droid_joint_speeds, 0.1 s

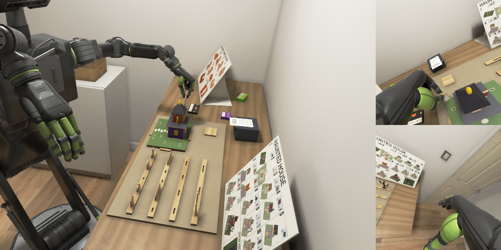R joints 101 46 -65 95 -107 97 -136, 534 -227 428, 0 0 -100, 100 0 0, 96, tips 15 -12 123, 21 106 124, 4 106 125, -13 107 122, -28 104 102. L joints 118 118 -112 108 73 -57 28, 338 572 188, 13 -17 -98, -87 -50 -2, 0, tips 15 -40 124, 16 -55 125, 7 -44 68, -10 -41 61, -21 -40 55. Torso joints 454. Base. Camera 1039 -524 806, -45 73 -52, 83 56 7

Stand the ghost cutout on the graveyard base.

[-0.01, 0.01, 0.00, 0.01, 0.00, 0.00, 0.01, 0.00, 0.000, 0.000, 0.000, 0.000, 0.000, 0.000, 0.000, 0.000, 0.000, 0.000, 0.000, 0.000, 0.000, 0.000, 0.000, -0.01, 0.01, -0.60, -0.17, -0.20, 0.61, 0.03, 0.99, 0.000, 0.000, 0.000, 0.000, 0.000, 0.000, 0.000, 0.000, 0.000, 0.000, 0.000, 0.000, 0.000, 0.000, 0.000, 0.004, 0.000, 0.000, 0.00]
